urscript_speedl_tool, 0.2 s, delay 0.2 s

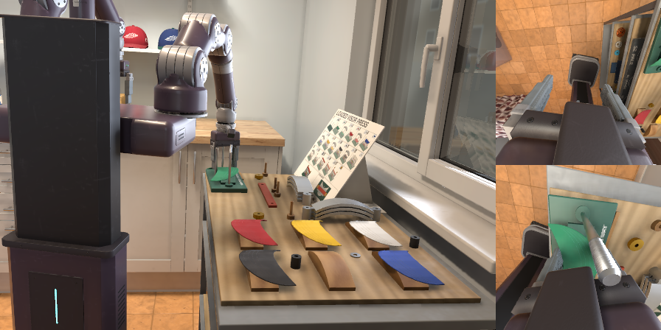R -61 389 1578, 1 100 1, 90 -2 44, 66. L -429 165 1481, 0 100 0, 99 0 -13, 94. Base. Camera 455, 1 24 97, 100 -6 0

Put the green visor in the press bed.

speedl(in_tool([-0.001, 0.001, -0.002, 0.00, -0.01, 0.03]), a=5) # right
rq_move(44) # right
speedl(in_tool([0.000, 0.000, 0.000, 0.00, 0.00, 0.00]), a=5) # left
rq_move(0) # left
set_base([0.000, 0.000, 0.00])
